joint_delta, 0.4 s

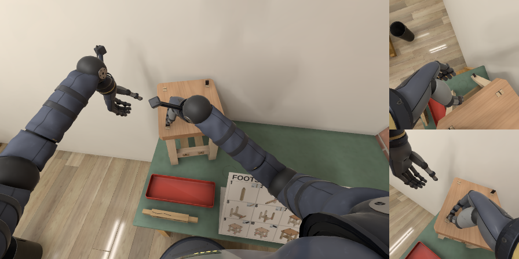R joints 27 14 -37 110 10 -80 60, 550 -26 336, 11 38 -92, 99 -15 6, 0, tips 16 38 124, 17 55 126, 6 45 63, -10 42 56, -22 42 51. L joints 58 19 -50 69 47 -86 119, 673 95 333, 14 -68 -72, -25 -72 64, 58, tips 15 -10 124, 21 -84 125, 4 -83 125, -12 -84 122, -28 -86 110. Torso joints 880. Base. Head -14 54. Camera 122 -18 842, 58 -14 -80, -24 -97 0

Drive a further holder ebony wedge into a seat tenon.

R517486474482471469493500t502507498i501491497m500500500r500500500l500500500 L500500500500500500500499t500500500i500500500m500501500r500500500l500500500 B500500500
